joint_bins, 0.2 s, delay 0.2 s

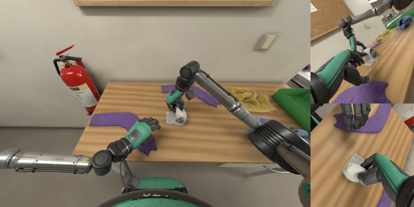R joints 52 30 -47 99 60 -101 -36, 458 -123 888, -3 -46 -89, 7 89 -46, 7, tips 16 37 124, 21 59 125, 4 58 125, -13 54 122, -28 56 109. L joints 62 61 -110 141 -42 -45 96, 331 5 885, 44 -41 -80, -59 54 -60, 44, tips 15 -17 125, 21 -76 125, 4 -76 125, -13 -76 121, -28 -79 109. Torso joints 265. Base. Head 0 43. Camera 127 0 1316, 66 0 -75, 0 -100 0

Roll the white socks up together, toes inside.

140 119 106 115 124 126 133 0 128 128 128 128 128 128 128 128 128 128 128 128 128 128 128 127 127 128 127 127 128 129 117 128 128 128 128 128 128 128 128 128 128 128 128 128 128 128 129 128 128 128 128 128
